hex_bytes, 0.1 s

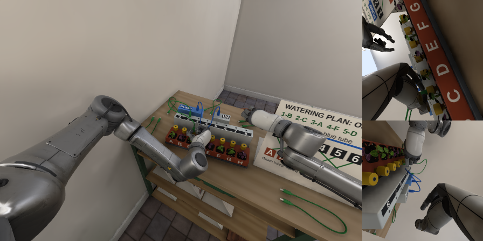R 306 430 509, 9 43 90, -92 -30 24, 14, tips 15 29 134, 16 73 135, 7 47 80, -11 43 71. L 60 512 501, -41 26 88, -89 9 -44, 3, tips 17 -36 122, 19 -62 123, 7 -49 67, -11 -46 60. Base. Head 10 42. Camera 599, 0 67 74, 100 0 0

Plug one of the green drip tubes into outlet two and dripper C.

800800800800800800DC38008008008008008008008008008008008007FF8017EF800800800DC47F282F8007F57C480180080D84080080D826800800800800800
